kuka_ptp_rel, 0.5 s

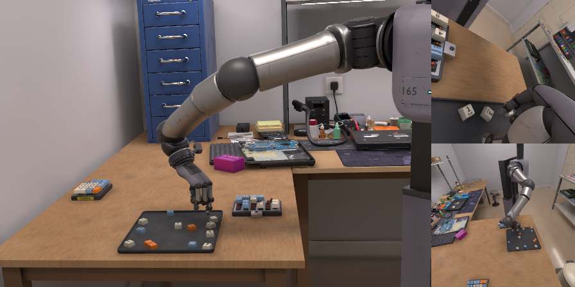R joints 80 25 -57 69 -94 97 -4, 296 -460 48, -1 -1 -100, 3 100 -1, 19, tips 13 18 105, 12 61 106, 5 37 62, -8 34 55. Torso joints 807. Base. Camera 1040 461 464, -64 -74 -21, -75 66 -5

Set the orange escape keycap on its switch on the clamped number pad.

PTP_REL {A1 -0.66, A2 0.62, A3 2.16, A4 -3.21, A5 3.02, A6 -2.31, A7 7.13}
GRIP(19.0)
